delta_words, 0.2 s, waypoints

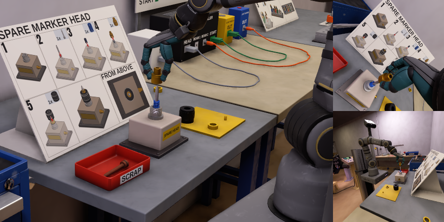R -3 368 1192, 0 100 0, -84 0 54, 18, tips 12 23 104, 20 54 105, 6 54 105. Base. Camera 536, 2 36 93, 100 -5 0

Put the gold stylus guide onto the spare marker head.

R right 1 down 2 close 15t501511497i499494498m500496498 B500500500
